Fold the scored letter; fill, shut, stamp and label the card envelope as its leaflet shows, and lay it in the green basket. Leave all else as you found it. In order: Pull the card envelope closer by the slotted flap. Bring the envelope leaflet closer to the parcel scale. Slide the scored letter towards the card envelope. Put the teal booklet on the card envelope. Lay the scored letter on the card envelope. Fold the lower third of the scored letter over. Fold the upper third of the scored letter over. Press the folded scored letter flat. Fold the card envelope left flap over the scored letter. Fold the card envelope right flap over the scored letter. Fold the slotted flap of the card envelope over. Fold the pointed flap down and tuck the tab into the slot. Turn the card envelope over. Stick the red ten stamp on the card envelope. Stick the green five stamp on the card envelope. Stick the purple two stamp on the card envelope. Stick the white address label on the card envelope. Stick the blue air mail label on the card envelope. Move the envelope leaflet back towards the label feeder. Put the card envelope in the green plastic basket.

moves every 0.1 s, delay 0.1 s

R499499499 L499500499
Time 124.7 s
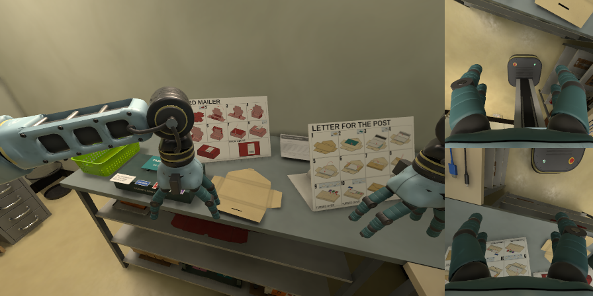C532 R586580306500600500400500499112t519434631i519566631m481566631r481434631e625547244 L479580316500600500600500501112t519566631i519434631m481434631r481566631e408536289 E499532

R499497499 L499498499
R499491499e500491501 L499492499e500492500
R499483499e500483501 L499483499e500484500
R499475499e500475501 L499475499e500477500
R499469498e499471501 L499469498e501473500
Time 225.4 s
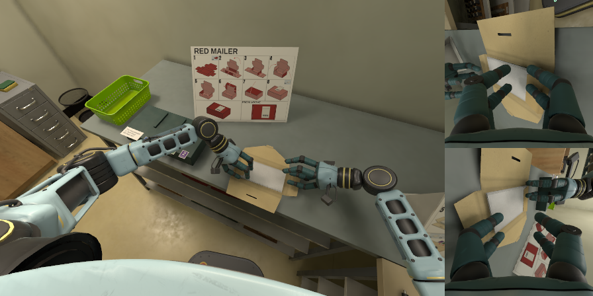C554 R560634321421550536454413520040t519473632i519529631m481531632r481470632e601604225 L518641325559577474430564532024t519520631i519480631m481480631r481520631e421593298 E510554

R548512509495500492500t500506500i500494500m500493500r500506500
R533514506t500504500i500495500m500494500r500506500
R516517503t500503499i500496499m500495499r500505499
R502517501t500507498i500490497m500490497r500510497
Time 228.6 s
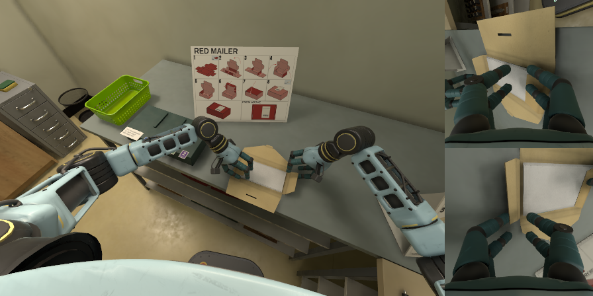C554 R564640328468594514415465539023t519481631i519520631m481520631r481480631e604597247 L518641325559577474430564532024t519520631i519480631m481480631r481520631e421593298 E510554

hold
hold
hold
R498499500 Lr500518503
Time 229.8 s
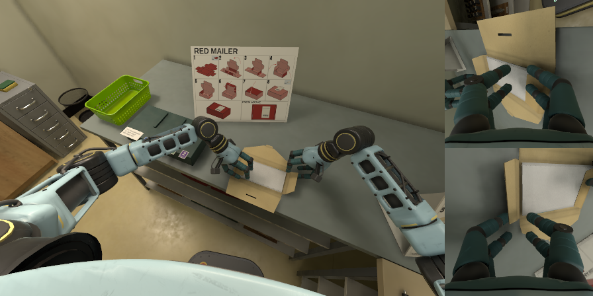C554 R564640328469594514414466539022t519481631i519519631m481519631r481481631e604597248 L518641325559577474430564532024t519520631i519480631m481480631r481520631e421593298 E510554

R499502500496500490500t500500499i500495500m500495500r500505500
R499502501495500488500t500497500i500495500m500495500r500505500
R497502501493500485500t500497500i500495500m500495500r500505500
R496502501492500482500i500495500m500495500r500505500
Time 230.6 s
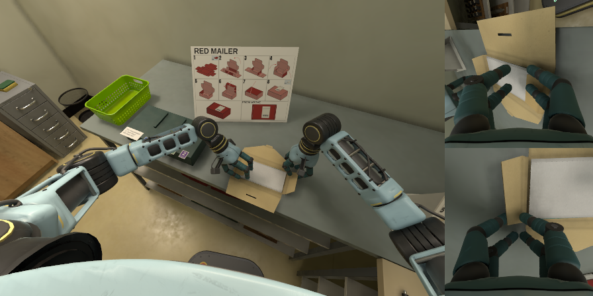C554 R563642328506600497409507541010t519481631i519507631m481507631r481493631e595595262 L518641325559577474430564532024t519520631i519480631m481480631r481520631e422593298 E510554

R497505501491500480500t500507497i500492495m500491495r500509495
R499505500492500480500t500513495i500484491m500483490r500517490
R500505500492500481500t500515494i500480488m500479487r500521487
R501504499493500483500t500510496 Lr500518502
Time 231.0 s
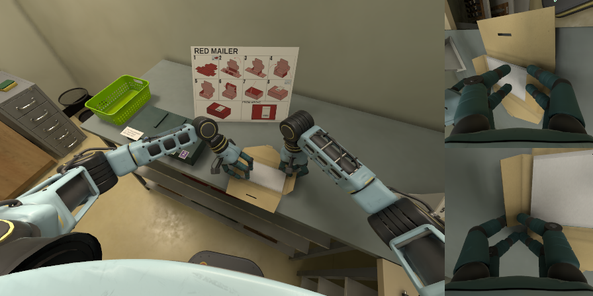C554 R563644328529595487414532539000t519488628i519504629m481505630r481495630e588594270 L518641325559577474430564532024t519520631i519480631m481480631r481520631e422593298 E510554

R502502499495500489500t500508497i500480488m500479488r500521488
R503500498498500496500
R503497498503500505500e512497496
R502493498506499512500
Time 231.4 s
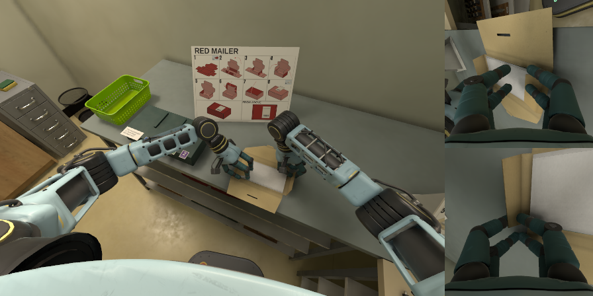C554 R563644328536592484416540538000t519489628i519504629m481505630r481495630e585593273 L518641325559576474431565532024t519520631i519480631m481480631r481519631e422593297 E510554

R502494499505499512500e521495491
R502496499
Lr500519502
hold
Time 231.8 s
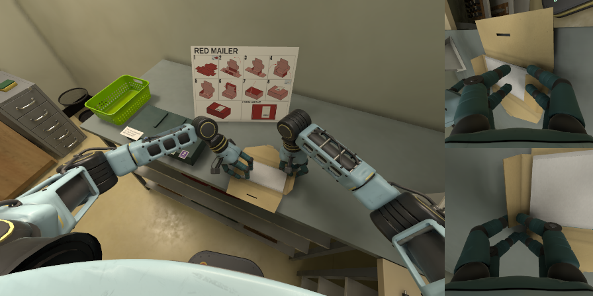C554 R563642328527596488413530539000t519489628i519503629m481505630r481495630e590591271 L518641325559577474430564532024t519520631i519480631m481480631r481520631e422593298 E510554

Lr500519503
R501499499501500501500t500506498i500485492m500484492r500516492 Lr500520503
R501497499503500507500t500502500i500495498m500494498r500506498
R501494499506500514500t500499500i500501500m500501500r500499500
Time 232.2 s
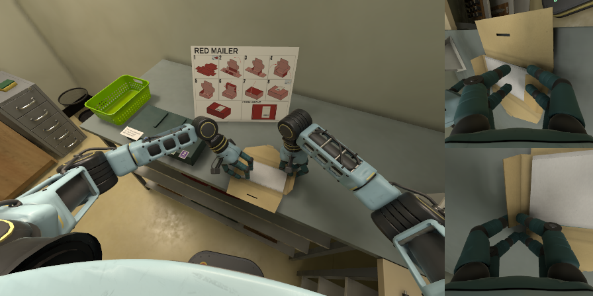C554 R563642328525596489412527539000t519488629i519503629m481506630r481494630e591592270 L518641325559576474431564532024t519520631i519480631m481480631r481520631e422593298 E510554

R501492499508500519500t500497500i500503500m500503500r500497500
R500491499510500521500t500495500i500505500m500505500r500495500
R497491501510500522500t500481501i500524501m500521500r500479500
R493491502509500522500t500470502i500534502m500532501r500468501
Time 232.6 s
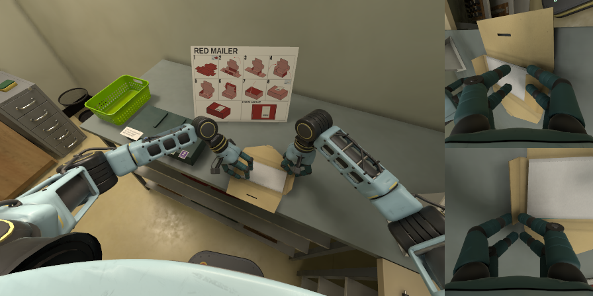C554 R562640328502600500409502541015t519480629i519512630m481513631r481487631e598593262 L518641325559577474430564532024t519520631i519480631m481480631r481520631e421593298 E510554

R490490504509500521500t500463501i500541501m500540500r500460500
R488490505508500518500t500464500i500542501m500541500r500459500 Lr500519503
R485491506506500513500t500469495i500536496m500536496r500464496
R483492507504500508500t500484496
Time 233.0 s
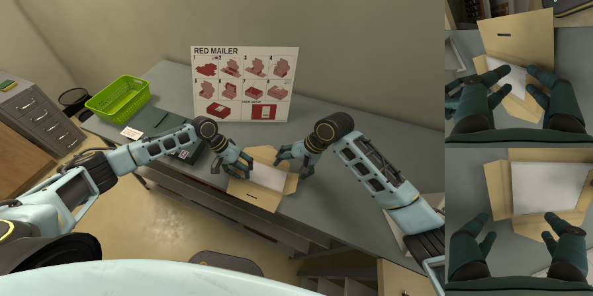C554 R558636330480597509411478540110t519434630i519560632m481560632r481440632e601594257 L518641325559577474430564532024t519520631i519480631m481480631r481520631e421593298 E510554

R479493509501500503500
R478495510500500499500
R476497510499500497500
R475499510498500495500
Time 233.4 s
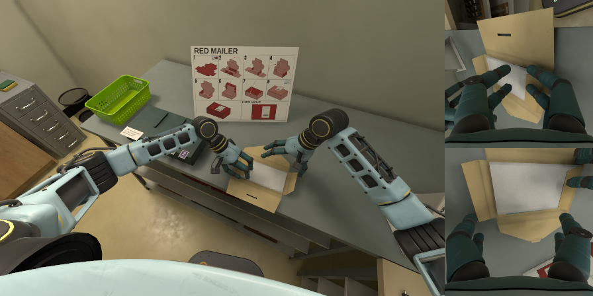C554 R551635334478597510411476540112t519428627i519571628m481572628r481428628e597594261 L518641325559577474430564532024t519520631i519480631m481480631r481520631e421593298 E510554

R475502510498500494500
R475505510497500493500
R478508510497500493500
R481512508497500492500 Lr500518503
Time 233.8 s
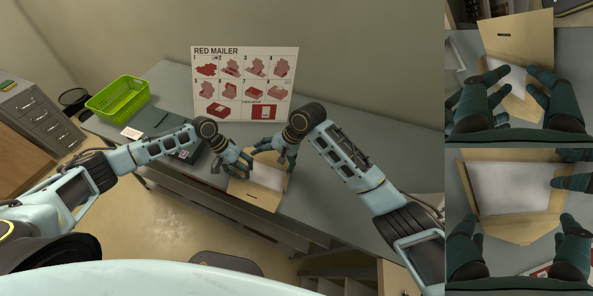C554 R543636337486599506410485540112t519428627i519571628m481572628r481428628e589594269 L518641325559577474430564532024t519520631i519480631m481480631r481520631e422593298 E510554

R486515505497500491500t500500501
R490517503497500491500
R494518502497500492500
R497517501497500494500
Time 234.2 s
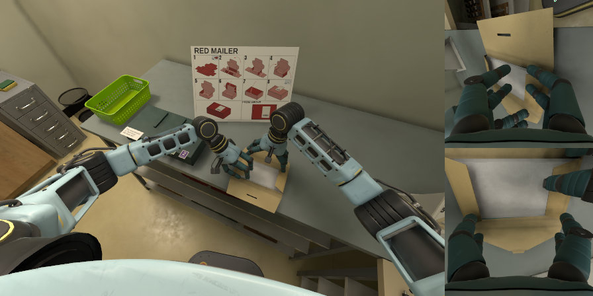C554 R539642339496600502409496541112t519428628i519571628m481572628r481428628e582593274 L518641325559577474430564532024t519520631i519480631m481480631r481520631e422593298 E510554

R499512500498500496500
Rt500501500
hold
Ri500501500
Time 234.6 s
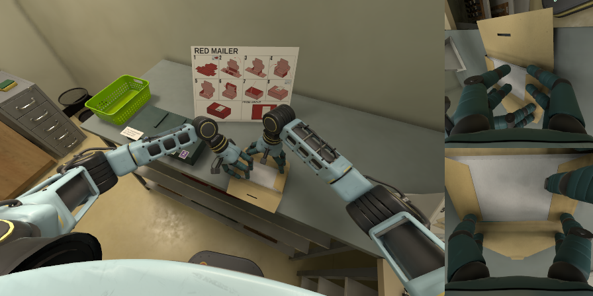C554 R539645339501600499409501541112t519427628i519572628m481572628r481428628e580593275 L518641325559577474430564532024t519520631i519480631m481480631r481520631e422593298 E510554

hold
Rt500497497i500506496m500505496r500495496
R501503499t500494495i500509494m500507495r500493495 L501501498
R502504499t500493495i500509494 L503499497
R503503498t500494496i500504497 L505496497r500518502
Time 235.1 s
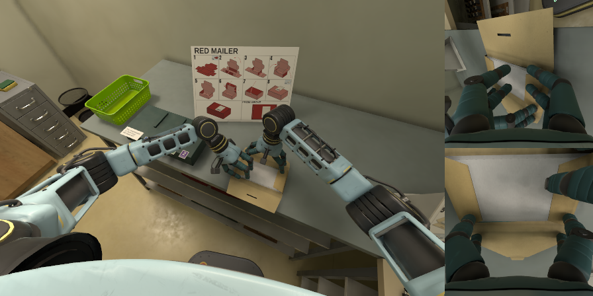C554 R539645339500600499409501541112t519424624i519578624m481577625r481424625e580593275 L518640325559577474430564532024t519520631i519480631m481480631r481521632e422593298 E510554

R504503498t500496497i500500499 L506496497
R504503498t500497498i500499501 L505499497r500514501
Ri500499501 L504504498r500510501
R502501499501500502500t500501501i500496502m500496502r500503502 L503507498r500507501
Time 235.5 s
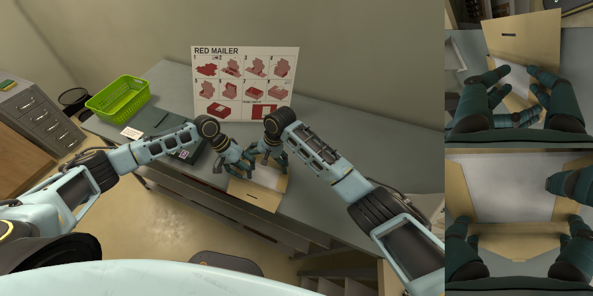C554 R540646339500600499409501541112t519419621i519581622m481579623r481421623e581594274 L520639324559577474430564532024t519520631i519480631m481480631r481528632e423593298 E510554

R502499499502500504500t500505503i500491504m500491504r500509504 L502508498499500500500r500505501
R503497499503500505500t500507504i500490505m500491504r500509504 L502507498r500505501
R502497499503500506500 L502506498r500505502
Rt500504502i500497501m500498501r500503501 L500504499
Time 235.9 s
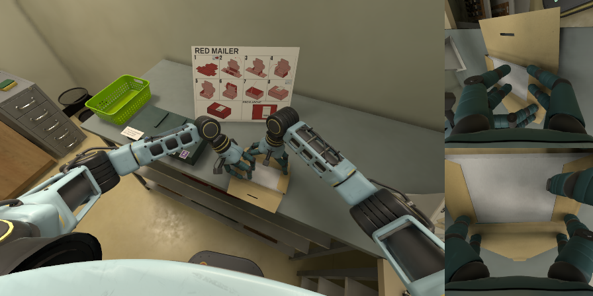C554 R541645339497600501409497541112t519421623i519573626m481571627r481428626e583594273 L520640325559577474430564531024t519520631i519480631m481480631r481523631e423593298 E510554

R500500500t500503502i500500501m500501500r500500501 L498504500r500507502
Ri500502499m500503499r500498499 L496503501r500507503
Rt500502502i500503499m500504498r500496499 L494503502
Ri500503498m500504498r500496498 L492502502
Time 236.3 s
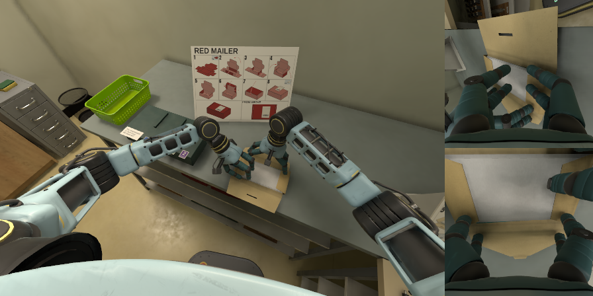C554 R540644339495600502409495541112t519421623i519572626m481572627r481428627e583594273 L519641325559577474430564532024t519520631i519480631m481480631r481519631e422593298 E510554

Rt500502501i500503498m500504498r500496498 L491501503
Ri500503499 L492501503r500511502
Rt499500500i500504498m500504498r500496498 L493501502r500511502
Lr500512502
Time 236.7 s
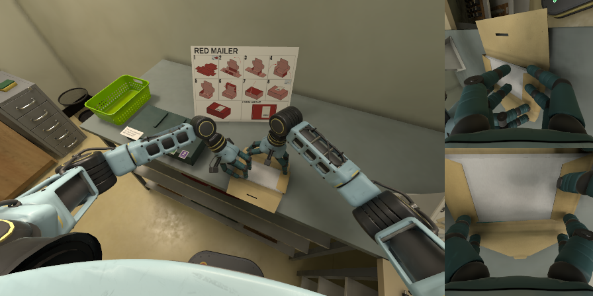C554 R540644339495600502409494541112t519421623i519576625m481576625r481424625e583594273 L516641326559576474430565531024t519520631i519480631m481480631r481518632e421593297 E510554

L497501500
Rt500501501r500499499
Rt500502501
Lr500512501
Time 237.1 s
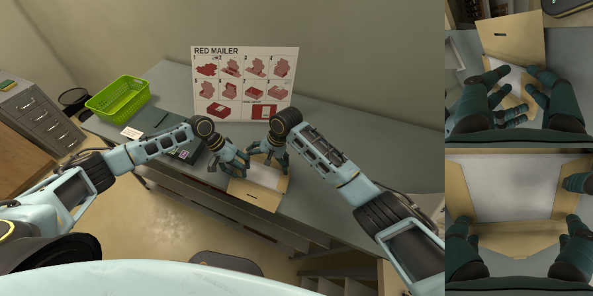C554 R540645339495600502409494541112t519420622i519578623m481578624r481421623e583594272 L515641326559576474430565531024t519520631i519480631m481480631r481519632e420593297 E510554

Lr500513501
Rt500502502 L502499498
Rt500503502 L504495497
L507492496
L509490495
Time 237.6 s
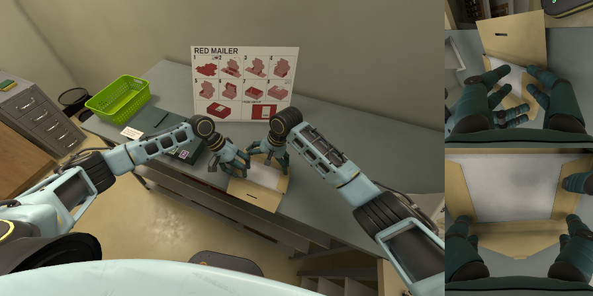C554 R540645339495600502409494541112t519420623i519578623m481578624r481421623e583594272 L516640326559576474430564531024t519520631i519480631m481480631r481524631e421592298 E510554

L507492496r500505501
Lr500498500
Rt499504502 L501498499r500492499
Lr500491498
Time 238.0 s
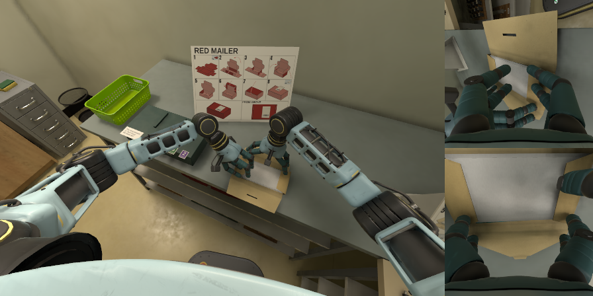C554 R540645339495600502409494541112t519420623i519578623m481578624r481421623e583594272 L518637325559577473430564531024t519520631i519480631m481480631r481529632e422592298 E510554

Lr500493499
hold
Lr500498500
hold
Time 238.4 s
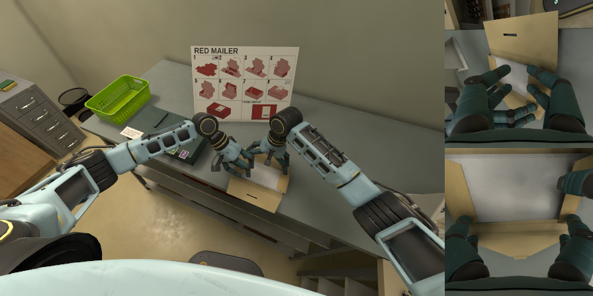C554 R540645338495600502409494541112t518421623i519579623m481578624r481421623e583594272 L518637325559577473430564531024t519520631i519480631m481480631r481521631e422592298 E510554

L503499498
Rt500504503 L506499496
L507501496
L507504496
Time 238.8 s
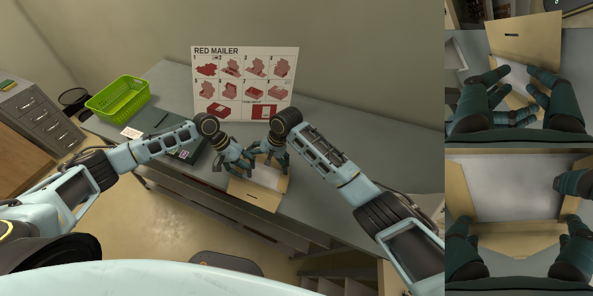C554 R540644339495600502409494541112t519421623i519579623m481578624r481421623e583594272 L520637324559577474430564531024t519520631i519480631m481480631r481520631e423592298 E510554

L504507497
L502508498
L500508499
L499507500
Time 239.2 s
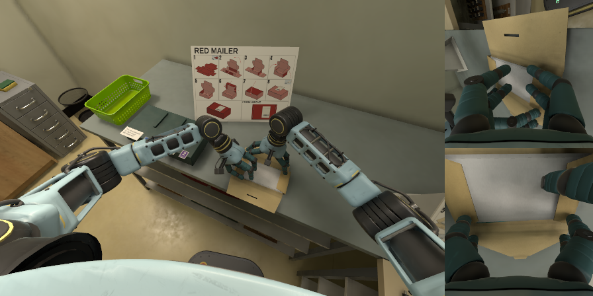C554 R540644339495600502409495541112t519421623i519579623m481578624r481421623e583594272 L521640324559577473430564531024t519520631i519480631m481480631r481520631e424593298 E510554

L497505501
L496503502
L494501502
Rt499504502 L493501503
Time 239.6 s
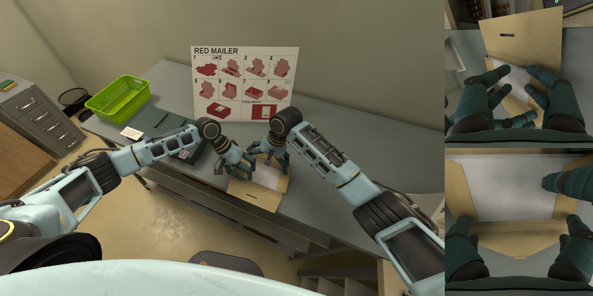C554 R540644339495600502409495541112t519421623i519579623m481578624r481421623e583594273 L520641325559577474430564531024t519520631i519480631m481480631r481517630e423594298 E510554

L493500503r500504501
L493500502r500505501
L495500501
Lr500506501
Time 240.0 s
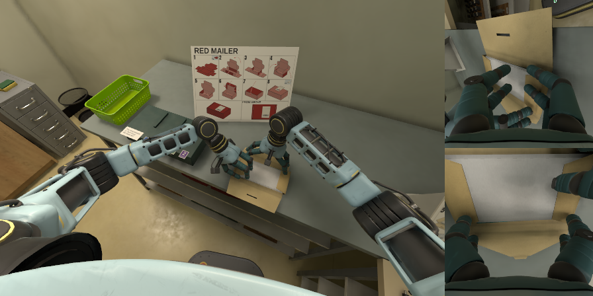C554 R540644339495600502409495541112t518421623i519579623m481578624r481421623e583594273 L517641325559577474430564531024t519520631i519480631m481480631r481517630e422593297 E510554

Lr500507502
Rt500504501
Lr500508502
R500501499t500507504i500496503m500495503r500505503
R501499499502500502500t500509506 L501499499r500509502
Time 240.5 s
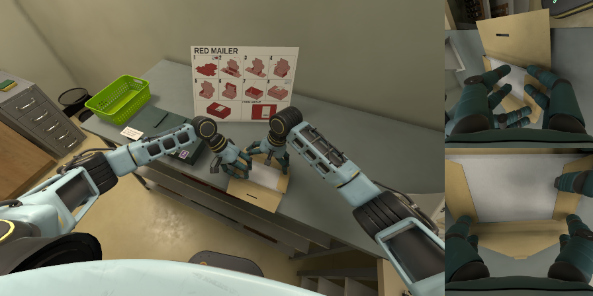C554 R540645339495600502409494541112t518422623i519578623m481578624r481421623e583594272 L517641326559577474430564531024t519520631i519480631m481480631r481517630e422593297 E510554

R503497498502500503500i500496503m500495503r500504503 L501496499e500496503
R504496498502500504500t500504503i500495503m500496503r500503503 L500494500r500510502
R504495498502500505500t500505503i500495503m500496502r500504502 L499492500r500508502
Rt500502501i500498501m500499500r500501501 L498492501
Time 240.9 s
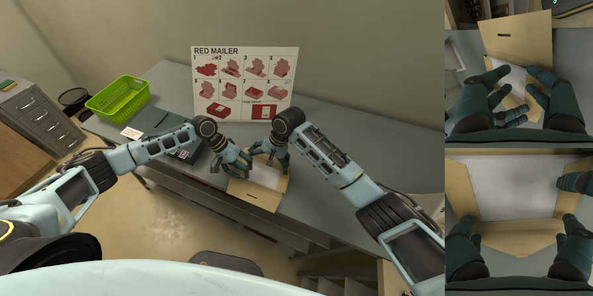C554 R541643338493600503409492541112t518425626i519573627m481573627r481426627e585595271 L517640325558577474430564531024t519520631i519480631m481480631r481522631e421592298 E510554

Rt500508504i500489504m500490504r500511504 L497493501
Rt500515506i500478507m500479507r500522507 L497495500r500497499
Rt500523507i500467507m500468507r500533507 Lr500495498
R498503500500499499500t500501501i500507498m500507498r500494498 Lr500494498
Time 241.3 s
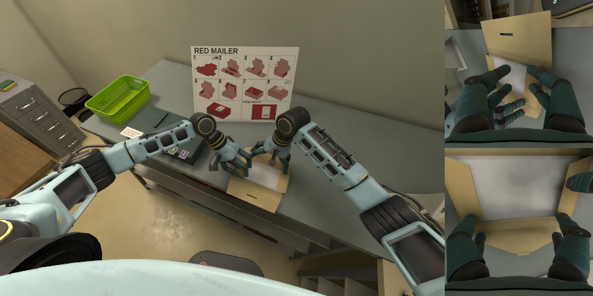C554 R542642338491600504409490541110t519431629i519558633m481559632r481441632e586595270 L516638326559577474430564531024t519520631i519480631m481480631r481525632e420591298 E510554

R497506500499499496500 Lr500496499
R496507501498500494500t500493498 Lr500498500
R496506501498500494500t500495498i500510496 L500500500
R496505501499500496500i500509496
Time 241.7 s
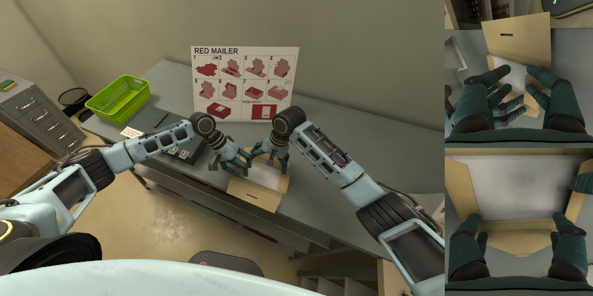C554 R541644338497600501409497541112t519430629i519564632m481568630r481432630e583594273 L516637326559577474430564531024t519520631i519480631m481480631r481520631e420591298 E510554

R497503500499500497500i500509496 L500500499
hold
Ri500507497
Rt500501500i500507497
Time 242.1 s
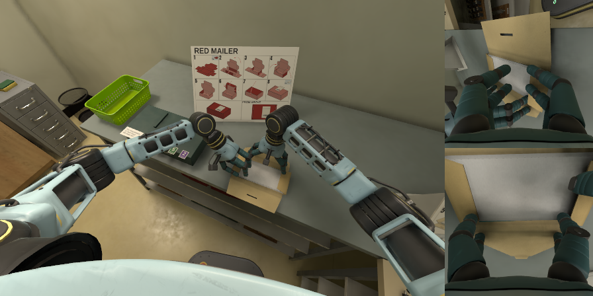C554 R540645338500600499409501541112t519428628i519568630m481570629r481431629e581593274 L516637326559577474430564531024t519520631i519480631m481480631r481520631e420591298 E510554

hold
R499501500i500507497 Lr500501501
Rt500501501
Ri500507497
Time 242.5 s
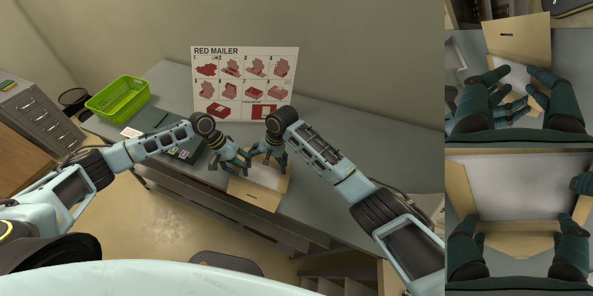C554 R541645338500600500409500541112t519428628i519569629m481570629r481431629e581593274 L516637326559577474430564531024t519520631i519480631m481480631r481520631e420591298 E510554

Rt500502501i500507496
R499501500501500501500 L500503499
R498500500 L500505499
R499499500502500503500t500502501i500508496 L500507499
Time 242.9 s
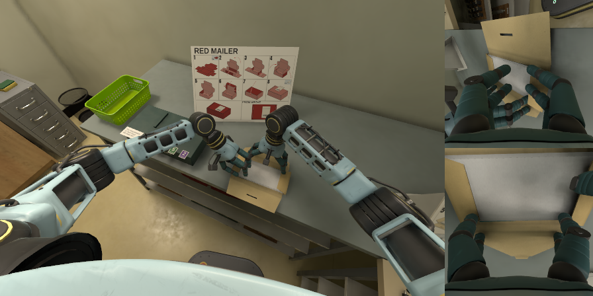C554 R541645338500600500409500541112t519429628i519569629m481570629r481431629e582593274 L516638326559577474430564531024t519520631i519480631m481480631r481518631e420591298 E510554

R499498500502500504500t500503501 L501508499
R499497500503500506500 L501508499r500503501
R499496500503500506500 L501506499r500504501
R499497500503500506500i500505497 L501503499
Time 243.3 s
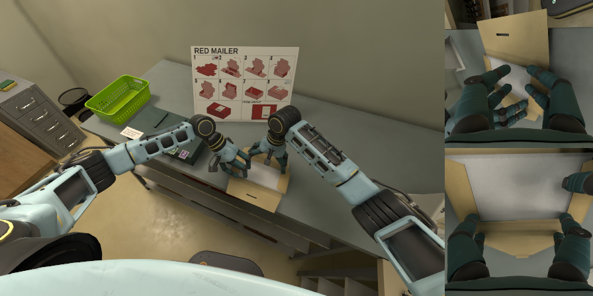C554 R540644338496600502409495540112t519429628i519575627m481570629r481431629e583594273 L516640326558577473430564531024t519520631i519480631m481480631r481519631e421592298 E510554

R498498500502500505500t500503502i500497502 L500502499r500502500
R496499501i500495503
R495500501501500502500i500495503 L501501499r500503501
Rt499504502 Lr500504501
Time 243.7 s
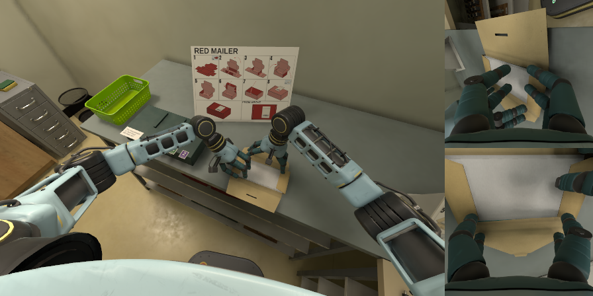C554 R539643339492600503409492540112t519428628i519572628m481570629r481431629e584594272 L516641326559577474430564531024t519520631i519480631m481480631r481518630e421592298 E510554

Rt499505502 Lr500505501
hold
Rt500506502 Lr500506502
hold
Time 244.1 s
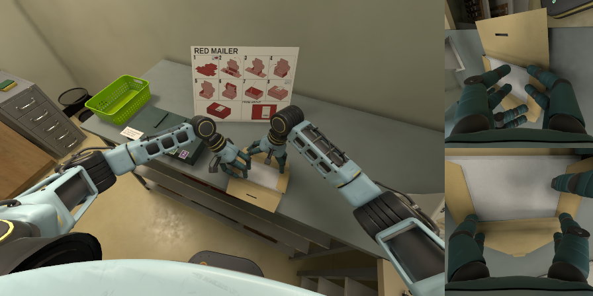C554 R539643339492600503409492540112t518430629i519570629m481570629r481431629e583594272 L516641326559577474430564531024t519520631i519480631m481480631r481518630e421592298 E510554

Rt500503501i500502499m500502499r500497499 Lr500506502
R498502500500500499500 Lr500506502
R497504501499500497500t501502501r500498499 Lr500507502
R498505501498500495500t501502501i500501499m500501499
R498505500498500495500 Lr500507502
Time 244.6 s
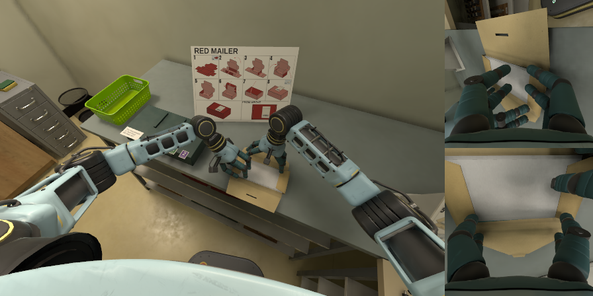C554 R539644339495600502409495541112t518429628i519572628m481572628r481428628e581594274 L516641326559577474430564531024t519520631i519480631m481480631r481519631e421592298 E510554

R498504500t500502501
R499503500500500498500 Lr500508502
R499502499500500499500
Rt500502501 Lr500508502
